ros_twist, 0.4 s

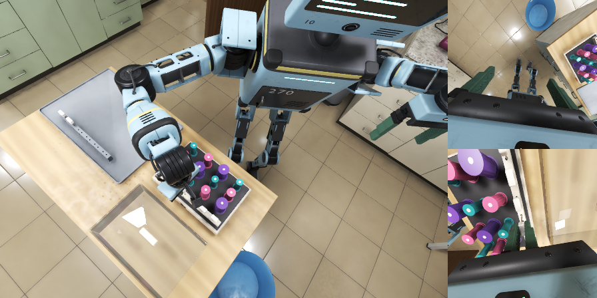R 480 -383 1001, -5 5 -100, 78 -62 -6, 11. L 412 129 1285, 0 0 -100, 0 -100 0, 110. Base. Camera 695 -343 1692, -46 11 -88, -1 99 13

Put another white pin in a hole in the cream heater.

right_twist: {linear: {x: -0.005, y: -0.002, z: -0.010}, angular: {x: 0.00, y: 0.00, z: 0.00}}
right_gripper: {position: 0.000}
left_twist: {linear: {x: 0.000, y: 0.000, z: 0.000}, angular: {x: 0.00, y: 0.00, z: 0.00}}
left_gripper: {position: 0.110}
cmd_vel: {linear: {x: 0.000, y: 0.000}, angular: {z: 0.000}}
